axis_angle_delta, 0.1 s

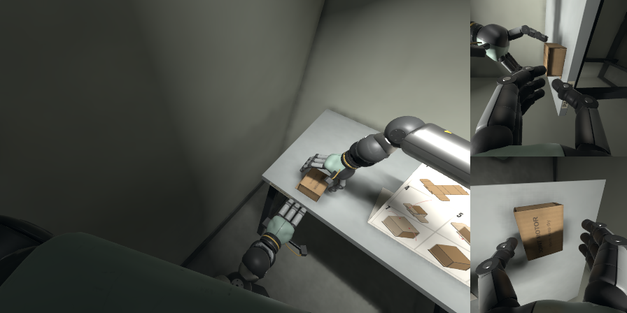R 585 -170 82, 14 29 -95, 40 86 33, 106, tips 0 -63 144, 23 60 147, 0 61 147, -23 61 146. L 446 -103 62, 90 -42 -15, -14 6 -99, 10, tips 0 15 145, 23 -13 146, 0 -13 146, -23 -13 146. Base. Camera 127 20 687, 60 18 -78, 28 -96 0

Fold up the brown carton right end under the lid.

right position: 0.1 0.0 3.1; rotation: -0.34 0.94 -0.01 0.1; gripper: 10.6; thumb: 0.0 0.0 0.0; index: 0.0 0.1 0.0; middle: 0.0 0.0 0.0; ring: 0.0 0.0 0.0
left position: 0.0 0.0 0.0; gripper: 1.0; thumb: 0.0 -0.1 0.0; index: 0.0 0.0 0.0; middle: 0.0 0.0 0.0; ring: 0.0 0.0 0.0
base: 0.0 0.0 0.0
